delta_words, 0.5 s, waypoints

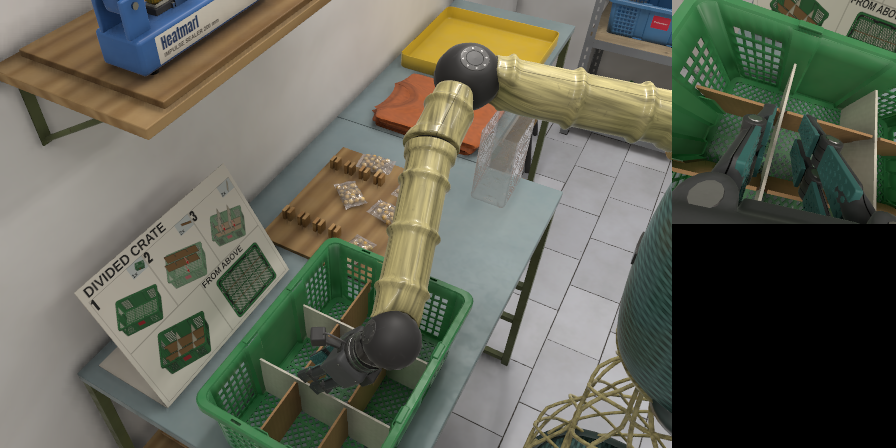R -47 965 616, -50 82 29, 51 1 86, 28. Camera 1134, -1 70 71, 100 2 0

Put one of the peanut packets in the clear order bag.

R right 10 up 53 away 79 tipaway 2 cw 6 tipleft 2
